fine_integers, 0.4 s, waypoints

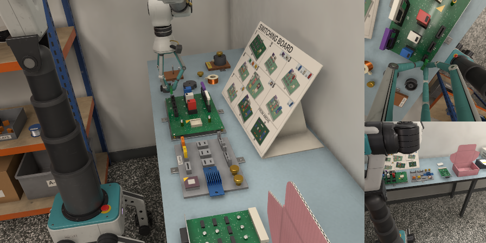R 423 32 61, 0 0 -100, -100 -2 0, 4, tips 0 -12 199, 4 5 198, -5 5 198. Base. Camera 388 -1090 616, 5 84 -53, 99 -12 -9
42264,3198,6062,22383,-22029,-69,362,0,-1154,19901,378,480,19779,-505,482,19796,0,0,0

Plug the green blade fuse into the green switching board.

42463,3144,5827,22286,-22134,41,860,0,622,19284,-977,-958,18979,996,-857,18946,-2,-3,1
